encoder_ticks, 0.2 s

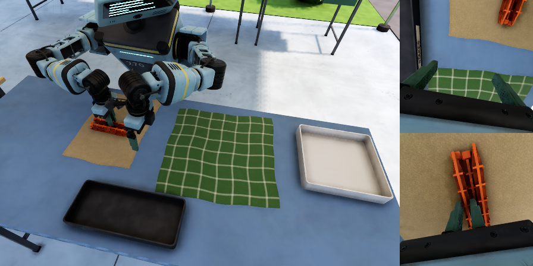R joints 127 12 -86 92 94 -95 -10, 491 3 33, 0 0 -100, 100 1 0, 16. L joints 138 31 -87 70 103 -103 -50, 608 216 149, -2 -7 -100, -100 2 2, 110. Torso joints 317. Base. Camera 1051 514 750, -63 -14 -76, -24 97 3
3487,2188,1072,3096,3115,971,1930,16,3622,2405,1063,2846,3215,873,1484,110,317,0,0,2048

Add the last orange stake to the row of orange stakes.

3487,2188,1072,3096,3115,971,1930,10,3627,2372,1056,2824,3201,868,1508,110,317,0,0,2048
